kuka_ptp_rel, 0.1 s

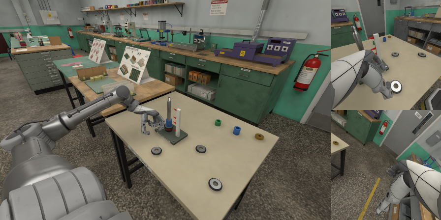R joints 70 77 -28 102 -101 96 -142, 578 -311 1107, 0 0 -100, 100 0 0, 104, tips 9 -10 133, 25 112 135, 7 113 135, -11 113 131. L joints -20 71 29 112 110 -70 1, 430 509 850, -14 -50 -85, -97 26 0, 25, tips 15 -22 122, 17 -80 124, 7 -47 80, -10 -43 71. Torso joints 589. Base. Head 49 32. Camera 113 68 1310, 56 64 -53, 75 -66 0

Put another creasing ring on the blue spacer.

L: PTP_REL {A1 -0.96, A2 -1.06, A3 -0.50, A4 1.16, A5 -1.09, A6 0.85, A7 -0.13}
L: GRIP(25.8)
